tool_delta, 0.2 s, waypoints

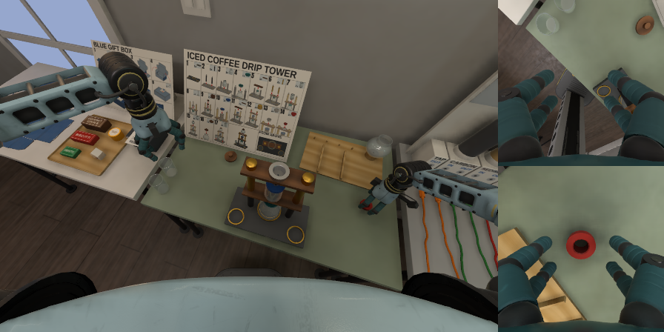R 466 707 279, 0 100 0, -69 0 -72, 67, tips 18 -42 131, 19 41 131, -19 41 131, -19 -41 131. L -238 446 342, 0 100 0, 87 0 50, 62, tips 19 39 131, 19 -39 131, -19 -39 131, -19 39 131. Base. Head 0 58. Camera 1498, 0 85 53, 100 0 0

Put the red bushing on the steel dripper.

R500500505500500500499t500502500i500498500m500498500r500502500 L500500500500500500501t500500500i500500500m500500500r500500500 B500500500 E499499
